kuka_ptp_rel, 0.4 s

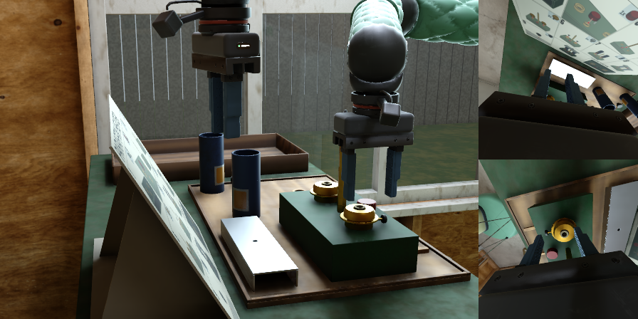R joints 97 -8 -98 82 -82 82 -27, 656 368 130, 0 1 -100, 90 43 0, 60. L joints 111 58 -107 84 101 -92 -118, 852 511 251, 0 0 -100, 61 -79 0, 29. Torso joints 613. Camera 690 1215 388, 19 -95 -24, -98 -20 -1

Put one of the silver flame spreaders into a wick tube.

R: PTP_REL {A1 1.36, A2 3.41, A3 0.50, A4 9.41, A5 0.01, A6 -0.42, A7 8.70}
R: GRIP(38.1)
L: PTP_REL {A1 -0.04, A2 -0.13, A3 -0.01, A4 -0.11, A5 0.01, A6 -0.01, A7 0.01}
